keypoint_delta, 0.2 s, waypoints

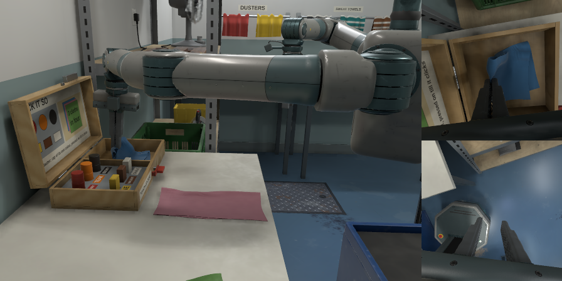R 282 268 1272, 0 100 0, 47 0 88, 40. L -291 362 1063, -8 100 1, 100 8 -3, 3. Base. Camera 426, 0 31 95, 100 -1 0

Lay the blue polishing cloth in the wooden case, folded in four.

R500500500 L490514500503501501494500501
